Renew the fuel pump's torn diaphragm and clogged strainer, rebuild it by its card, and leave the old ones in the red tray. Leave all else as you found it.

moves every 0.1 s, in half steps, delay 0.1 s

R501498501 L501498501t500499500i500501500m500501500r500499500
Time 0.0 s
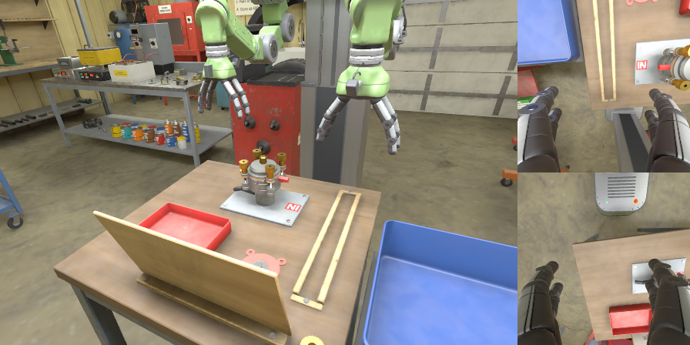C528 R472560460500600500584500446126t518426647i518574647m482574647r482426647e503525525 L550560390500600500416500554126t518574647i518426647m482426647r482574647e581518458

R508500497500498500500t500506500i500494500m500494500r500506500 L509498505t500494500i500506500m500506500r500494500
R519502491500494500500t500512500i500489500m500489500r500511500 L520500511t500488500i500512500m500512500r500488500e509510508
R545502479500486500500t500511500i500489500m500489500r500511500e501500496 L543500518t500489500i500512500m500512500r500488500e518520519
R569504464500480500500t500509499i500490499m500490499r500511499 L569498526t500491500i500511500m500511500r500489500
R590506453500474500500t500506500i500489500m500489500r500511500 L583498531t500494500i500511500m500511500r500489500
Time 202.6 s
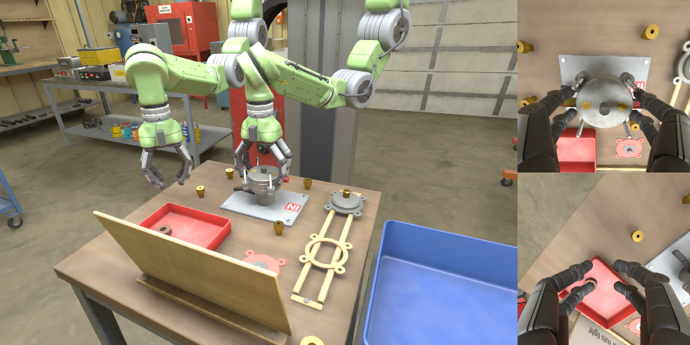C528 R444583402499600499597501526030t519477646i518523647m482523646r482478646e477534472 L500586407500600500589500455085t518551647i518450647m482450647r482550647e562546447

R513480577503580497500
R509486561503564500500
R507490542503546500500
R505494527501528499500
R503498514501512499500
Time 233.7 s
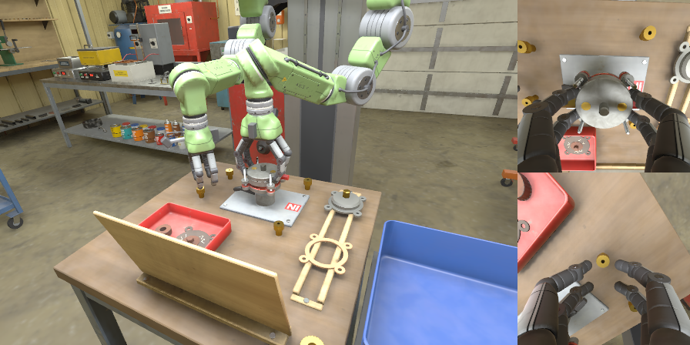C528 R459595420500600500462500592032t519476646i518524647m482524646r482476647e488526491 L500585407500600500589500455068t519542646i518458646m482458647r482543647e562544447

L501502501
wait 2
L501500501t500489499i500516498m500516498r500484498
L501500501500502500500t500501500i500501500m500501500r500500501
Li500499500m500499500r500501500
Lt500501500i500499500m500499500r500501500
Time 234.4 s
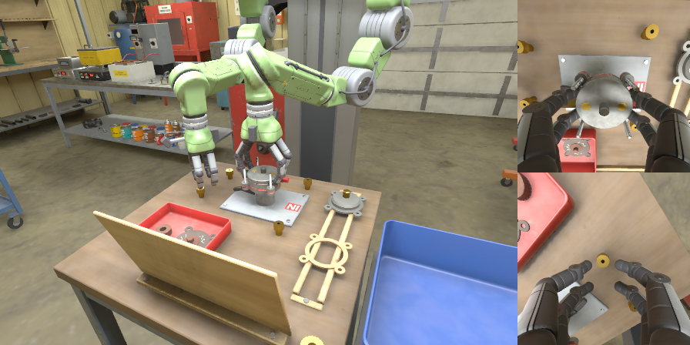C528 R459595420500600500462500592032t519476646i518524647m482524646r482476647e488526491 L500586407500600500589500455071t519544646i518457646m482457647r482545647e562544447

Lt500501500i500498500m500498500r500501500
L501496501500498500500t500502500i500498500m500498500r500502500
L501484501t500504500i500495500m500495500r500504500
L501468501t499503500i500496500m500496500
L503450503r500502500
L506440497500502500500i500499500m500499500
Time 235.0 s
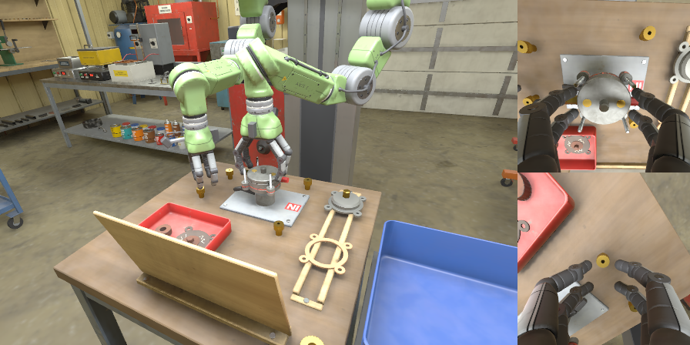C528 R459595420500600500462500592032t519476646i518524647m482524646r482476647e488526491 L500581406500600500589500455081t519548646i518452646m482452647r482549647e561542446

L520448478499510501500
L537466455499520501500
L554490430499530499500
L566508414497536500500
L572516406496540502500
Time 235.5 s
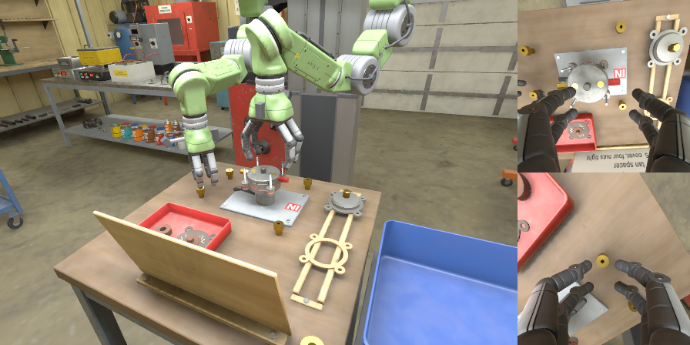C528 R459595420500600500462500592032t519476646i518524647m482524646r482476647e488526491 L507572397499600499582500443081t518548646i518452646m482452647r482549647e563537444

L574518403496540502500
L576518404496540502500
L575518405496540502500
L573518404496540502500
L574518403496542502500
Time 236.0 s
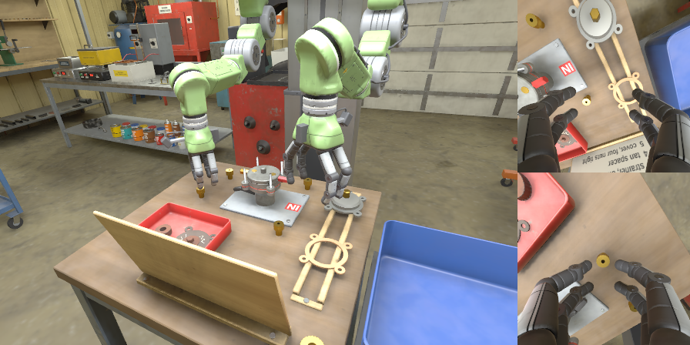C528 R459595420500600500462500592032t519476646i518524647m482524646r482476647e488526491 L527577371497600498555500417081t518549646i518452646m482452647r482549647e567537436

L574518403496542502500
L573520404496540502500
L574518403496540502500
L573516404496540502500
L568516413496536502500
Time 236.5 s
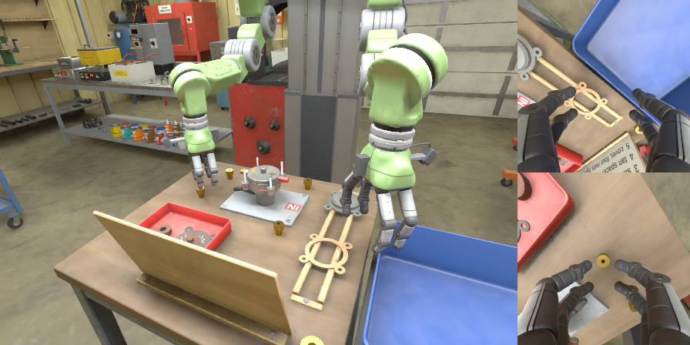C528 R459595420500600500462500592032t519476646i518524647m482524646r482476647e488526491 L548583345494600499519500402081t518549646i518452646m482452647r482549647e571533420

L557514424496532502500
L539508446496522502500
L524502468496514502500
L509500487
L501498499
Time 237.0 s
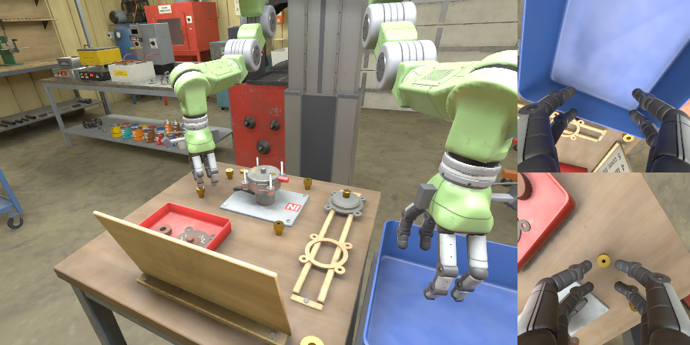C528 R460595419500600500462500592032t519476646i518524647m482524646r482476647e488526491 L562586327491600499494498400081t518549646i518452646m482452647r482549647e575526405

L499496501500500500500
Le499464499
Le499464501
hold
B501500499
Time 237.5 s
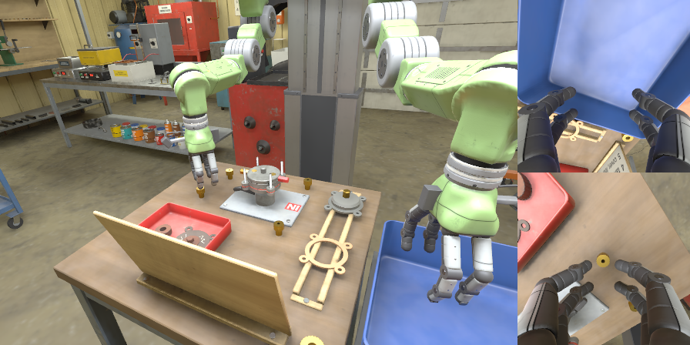C528 R459595420500600500462500592032t519476646i518524647m482524646r482476647e488526491 L562586326491600499493498400081t518549646i518452646m482452647r482549647e575525404

B505501489
B513501472
B522502455
B527502446
L494504497 B527502446
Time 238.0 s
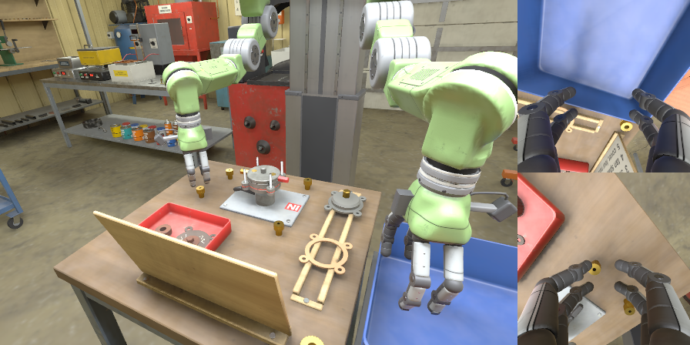C528 R452595422499600500469500595032t519476646i518524647m482524646r482476647e485526491 L548586321491600499485498401081t518549646i518452646m482452647r482549647e566525397

B522501454
B514501470
B505500488
hold
hold
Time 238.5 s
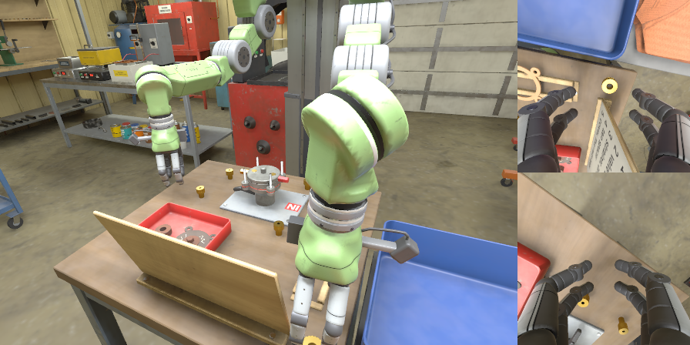C528 R437596426500600501483500599032t519476646i518524647m482524646r482476647e481526491 L517587313492600501472499404081t518549646i518452646m482452647r482549647e547525387

hold
hold
hold
hold
hold
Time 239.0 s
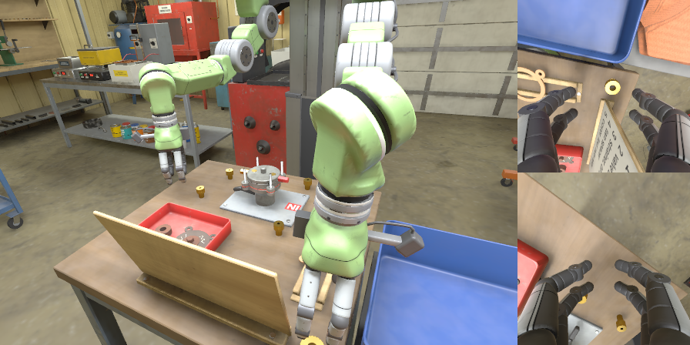C528 R438595426500600500483500598032t519476646i518524647m482524646r482476647e481526490 L518587313491600501472498404081t518549646i518452646m482452647r482549647e548525387

hold
hold
L499508499t500496500i500504500m500504500r500497500
L493522493t500490500i500510500m500509500r500491500
L487540488t500488500i500512500m500512500r500489500
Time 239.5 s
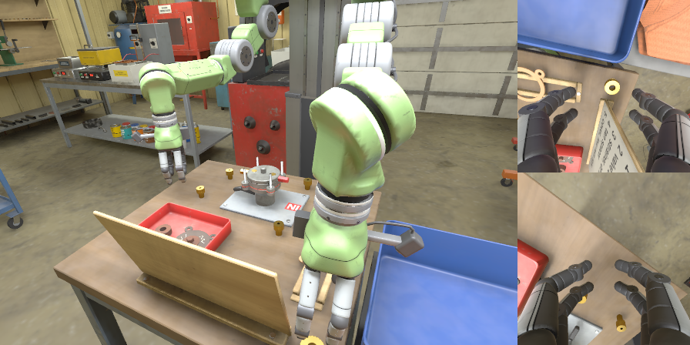C528 R438595427500600500483500598032t519476646i518524647m482524646r482476647e481526491 L518587314491600501472498404080t518548646i518452646m482452647r482548647e548525386

L487550485t500490500i500512500m500512500r500488500
L490542488t500489500i500512500m500512500r500488500
L494526495t500489500i500512500m500512500r500488500
L497512500497500500500t500496500i500503500m500504500r500495500
Lt500494499i500510498m500510498r500490498
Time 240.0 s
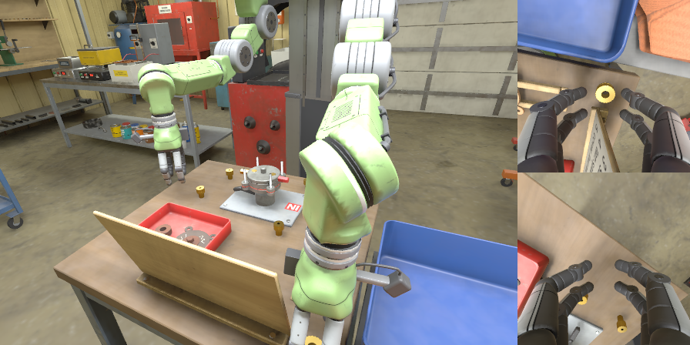C528 R438595426500600500483500598032t519476646i518524647m482524646r482476647e481526491 L515598310491600501472499404045t518530646i518469646m482469647r482532647e545524382

Lt500498500i500502500m500502500r500497500
Lt500497500i500504499m500505499r500495499
Lt500489497i500515496m500516495r500484495
L501500501t500499500i500501500m500502500r500498500
L501506501t500492498i500512497m500512497r500488497
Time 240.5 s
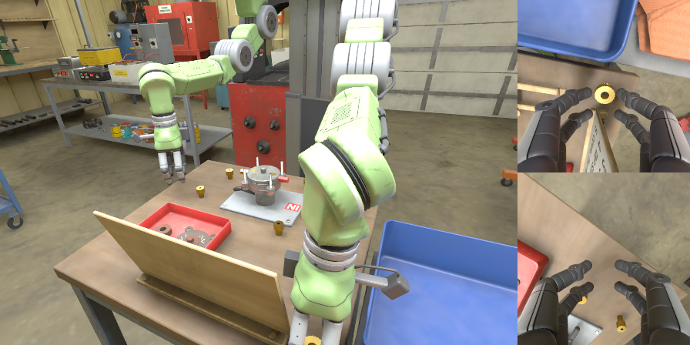C528 R438595427500600500483500598032t519476646i518524647m482524646r482476647e481526491 L515599310491600500472498404030t518523646i518478645m482479645r482522645e545524382

L501514501t500504502i500493503m500492503r500507503
L503522500
L501522499
L500516500
L500510503
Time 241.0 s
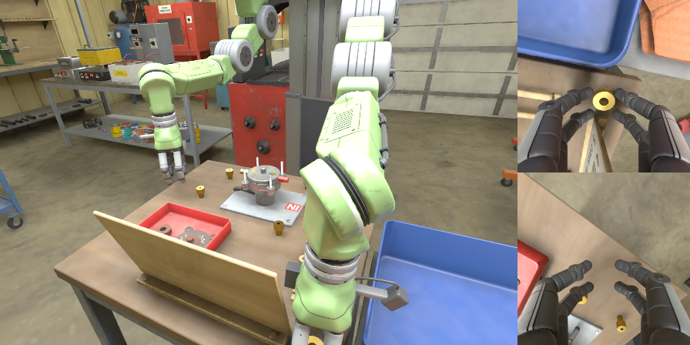C528 R438595427500600500483500598032t519476646i518524647m482524646r482476647e481526491 L515603309491600501472498404030t518523646i518477647m482477646r482522647e545524380

hold
hold
L500498503
hold
L500498503500502500500t500496500i500505500m500504500r500495500
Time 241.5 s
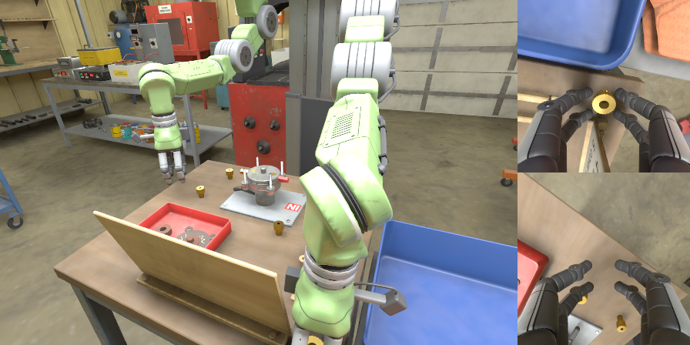C528 R438595427500600500483500598032t519476646i518524647m482524646r482476647e481526491 L515605309491600500472498404032t518524646i518476647m482476647r482523647e545524380

Lt500490500i500511500m500510500r500490500
Lt500488500i500513500m500512500r500488500
Lt500498499i500503499m500503499r500497499
Lt500497498i500506497m500506497r500493497
Lt500495497i500511495m500510496r500489495
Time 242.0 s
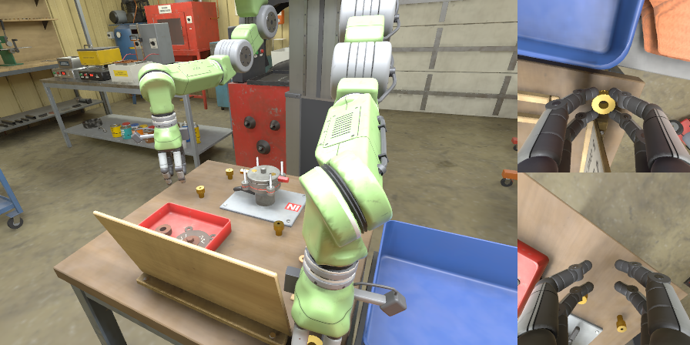C528 R438595427500600500483500598032t519476646i518524647m482524646r482476647e481526491 L515605309492600500471498404015t518515646i518484647m482484646r482516647e545524380

Lt500493497i500512495m500510496r500488495
Li500510496m500508497
L501492501
L500482503
L500466503
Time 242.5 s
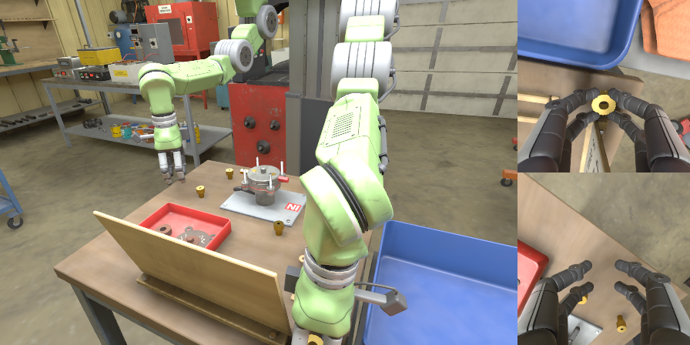C528 R438595426500600500483500598032t519476646i518524647m482524646r482476647e481526491 L515604309491600500471498404011t519513645i518487645m482487645r482514645e545524380

L502448504
L502436507500498500500
L502430510
L503428514500496500500
L504426520500494500500
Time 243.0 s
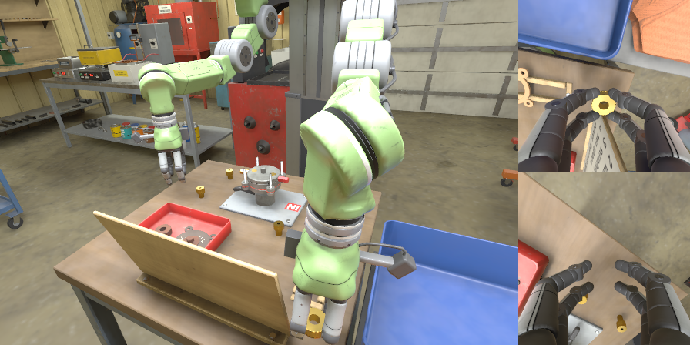C528 R438595427500600500483500598032t519476646i518524647m482524646r482476647e481526491 L516587311491600499473497404011t519513645i518487645m482487645r482514645e546524384

L504424531501492499500
L507426548503488500500
L512438566503484500500
L514460587501478499500
L512482604501472499500
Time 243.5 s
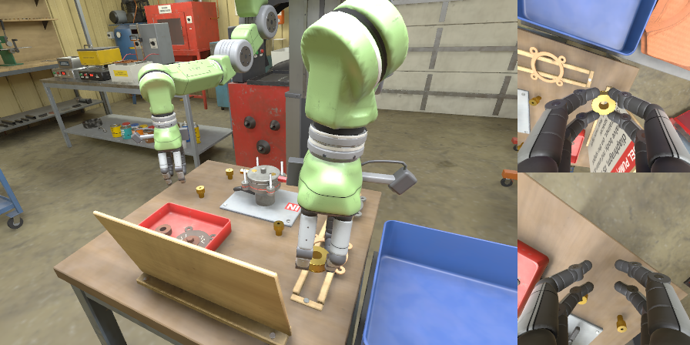C528 R438595426500600500483500598032t519476646i518524647m482524646r482476647e481526491 L518570325491600498486497401011t519513645i518487645m482487645r482514645e549526397

L503496615503466500500
L486502618503464500500
L470506614503464500500
L457506608503462500500
L447506604503462500500
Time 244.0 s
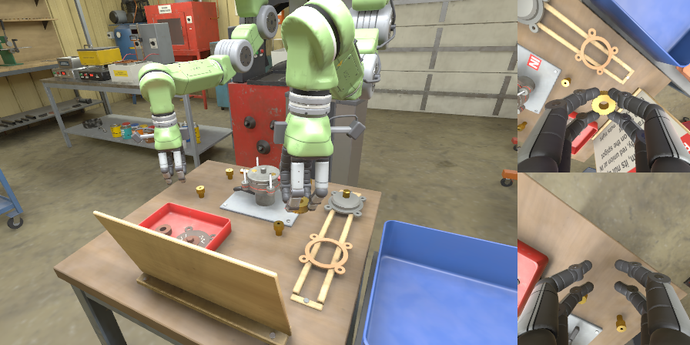C528 R438595427500600500483500598032t519476646i518524647m482524646r482476647e481526490 L514570352492600495516497401011t519513645i518487645m482487645r482514645e553533417

L440506600503464500500
L434506597503464500500
L431506597503464500500
L430506596501464501500
L431504594501464501500
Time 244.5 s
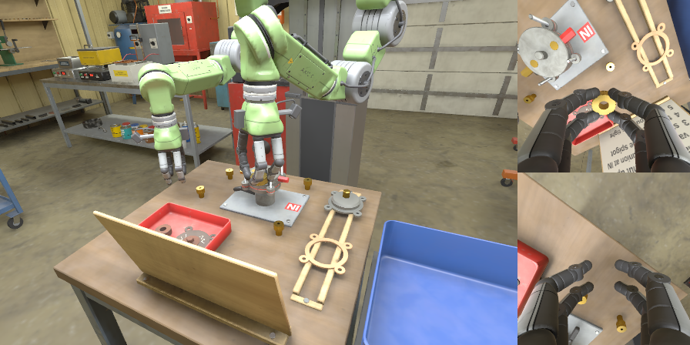C528 R438595427500600500483500598032t519476646i518524647m482524646r482476647e481526490 L496571378494600493549497413011t519513645i518487645m482487645r482514645e554538429

L431504594501462501500
L432504590501464501500
L439504580501470501500
L453502565501476501500
L469500545501484501500
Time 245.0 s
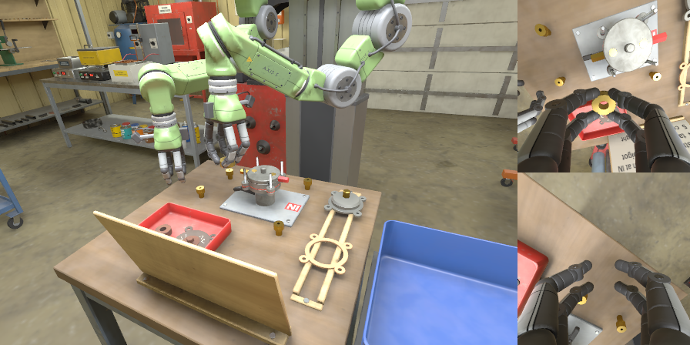C528 R438595427500600500483500598032t519476646i518524647m482524646r482476647e481526490 L477572403496600491575497434011t519513645i518487645m482487645r482514645e546541432

L484500526501490501500
L493500510
hold
hold
hold
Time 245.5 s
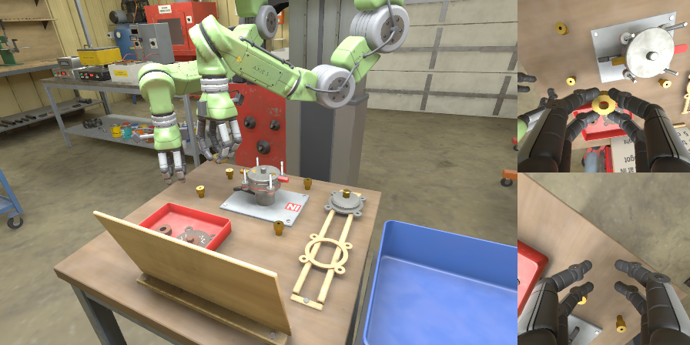C528 R438595427500600500483500598032t519476646i518524647m482524646r482476647e481526490 L474572406496600492578498437011t519513645i518487645m482487645r482514645e544541432

hold
hold
L503498500
hold
L503500500
hold
Le506474503
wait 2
B499500503
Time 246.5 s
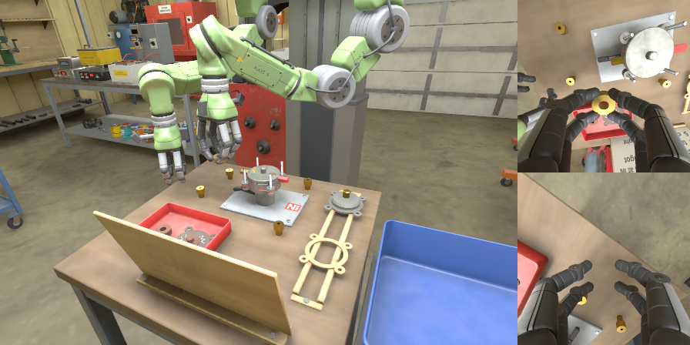C528 R438595427500600500483500598032t519476646i518524647m482524646r482476647e481526490 L474572406496600492578498437011t519513645i518487645m482487645r482514645e544541432

B493500516
B484499534
L507496504500500500500 B476497549
B473497555
B474498552
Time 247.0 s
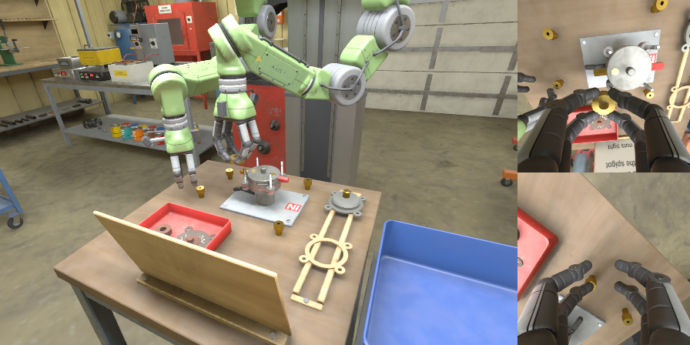C528 R449596422500600500472500596032t519476646i518524647m482524646r482476647e484526491 L488573405497600492584498446011t519513645i518487645m482487645r482514645e552541438

B480499540
B489499522
hold
hold
hold
